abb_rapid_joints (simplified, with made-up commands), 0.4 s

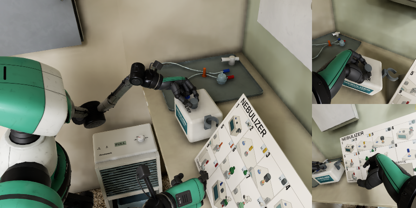R joints 42 73 -30 138 44 -35 99, 499 -100 144, 26 81 -52, 96 -19 20, 28, tips 15 17 125, 15 76 125, 6 44 74, -10 40 66, -21 39 60. L joints 36 33 -2 127 30 -84 80, 580 222 138, 49 -58 -65, -77 -63 -2, 13, tips 21 -26 124, 21 -64 126, 7 -45 62, -10 -43 56, -22 -41 51. Torso joints 174. Base. Camera 363 -643 867, 8 77 -64, 99 -15 -7
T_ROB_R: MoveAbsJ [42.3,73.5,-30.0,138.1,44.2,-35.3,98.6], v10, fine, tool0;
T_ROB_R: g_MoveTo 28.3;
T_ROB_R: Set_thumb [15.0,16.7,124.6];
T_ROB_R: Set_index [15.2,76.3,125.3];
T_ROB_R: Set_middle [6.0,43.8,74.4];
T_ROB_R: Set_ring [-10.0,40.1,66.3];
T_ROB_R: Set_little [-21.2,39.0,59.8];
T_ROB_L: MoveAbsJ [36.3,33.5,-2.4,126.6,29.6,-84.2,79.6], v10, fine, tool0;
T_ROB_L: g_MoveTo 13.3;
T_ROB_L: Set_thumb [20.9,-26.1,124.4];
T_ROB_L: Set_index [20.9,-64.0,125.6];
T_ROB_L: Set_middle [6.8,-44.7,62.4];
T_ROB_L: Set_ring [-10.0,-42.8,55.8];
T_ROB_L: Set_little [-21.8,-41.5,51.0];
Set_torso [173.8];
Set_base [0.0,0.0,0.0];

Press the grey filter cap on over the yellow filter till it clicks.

T_ROB_R: g_MoveTo 28.7;
T_ROB_R: Set_thumb [15.0,16.5,124.6];
T_ROB_R: Set_index [15.0,76.4,125.3];
T_ROB_R: Set_middle [6.0,43.9,74.5];
T_ROB_R: Set_ring [-10.1,40.1,66.4];
T_ROB_R: Set_little [-20.5,39.1,59.9];
T_ROB_L: MoveAbsJ [36.4,33.4,-2.6,126.4,29.3,-84.0,79.6], v10, fine, tool0;
T_ROB_L: g_MoveTo 16.3;
T_ROB_L: Set_thumb [20.9,-24.3,124.2];
T_ROB_L: Set_index [14.8,-67.2,124.6];
T_ROB_L: Set_middle [6.7,-44.8,62.4];
T_ROB_L: Set_ring [-10.2,-43.1,55.6];
T_ROB_L: Set_little [-21.4,-41.5,51.0];
